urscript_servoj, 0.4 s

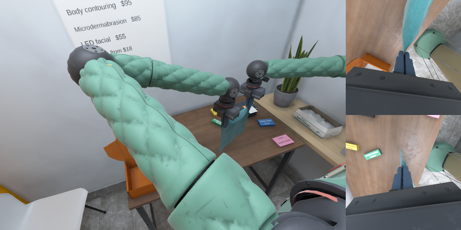R joints 73 57 -78 124 81 -93 138, 634 -242 279, 0 0 -100, -95 -30 0, 2. L joints 108 22 -117 122 94 -65 23, 572 -42 279, 0 0 -100, -95 -30 0, 2. Torso joints 808. Base. Camera 100 354 856, 74 -22 -64, -38 -92 -12
servoj([1.2817, 0.9992, -1.3672, 2.1626, 1.4089, -1.6238, 2.4102]) # right
rq_move(250) # right
servoj([1.8862, 0.3880, -2.0354, 2.1310, 1.6438, -1.1293, 0.3969]) # left
rq_move(250) # left
set_torso([0.808])
set_base([0.000, 0.000, 0.0000])

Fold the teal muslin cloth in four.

servoj([1.2768, 1.0066, -1.3659, 2.1751, 1.4081, -1.6222, 2.4325]) # right
rq_move(242) # right
servoj([1.8834, 0.3868, -2.0359, 2.1354, 1.6393, -1.1294, 0.3820]) # left
rq_move(255) # left
set_base([0.000, 0.000, 0.0003])
